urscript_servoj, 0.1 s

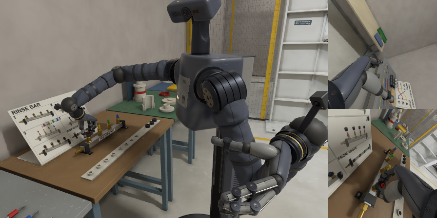R joints 85 35 -104 74 -99 107 -14, 545 -320 95, 2 0 -100, -58 -81 -1, 23, tips 16 26 124, 24 64 126, 6 64 125, -10 43 56, -22 42 51. L joints -16 9 104 143 88 -85 84, 221 496 363, 95 -30 5, -29 -90 33, 96, tips 15 12 123, 21 -106 124, 4 -106 125, -13 -107 122, -28 -104 102. Torso joints 736. Base. Camera 385 766 575, -22 -92 -33, -97 25 -3
servoj([1.4776, 0.6109, -1.8208, 1.2926, -1.7358, 1.8723, -0.2488]) # right
rq_move(193) # right
set_thumb([0.016, 0.026, 0.124]) # right
set_index([0.024, 0.064, 0.126]) # right
set_middle([0.006, 0.064, 0.125]) # right
set_ring([-0.010, 0.043, 0.056]) # right
set_little([-0.022, 0.042, 0.051]) # right
servoj([-0.2747, 0.1643, 1.8081, 2.4940, 1.5330, -1.4819, 1.4679]) # left
rq_move(0) # left
set_thumb([0.015, 0.012, 0.123]) # left
set_index([0.021, -0.106, 0.124]) # left
set_middle([0.004, -0.106, 0.125]) # left
set_ring([-0.013, -0.107, 0.122]) # left
set_little([-0.028, -0.104, 0.102]) # left
set_torso([0.736])
set_base([0.000, 0.000, 0.0000])

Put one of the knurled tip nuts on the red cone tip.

servoj([1.5115, 0.5429, -1.9048, 1.0537, -1.4236, 1.8673, 0.0425]) # right
rq_move(232) # right
set_thumb([0.019, 0.049, 0.117]) # right
set_index([0.022, 0.051, 0.121]) # right
set_middle([0.006, 0.056, 0.121]) # right
set_little([-0.021, 0.041, 0.052]) # right
servoj([-0.2776, 0.1713, 1.8097, 2.4966, 1.5339, -1.4822, 1.4780]) # left
set_torso([0.733])
set_base([0.000, 0.000, -0.0004])
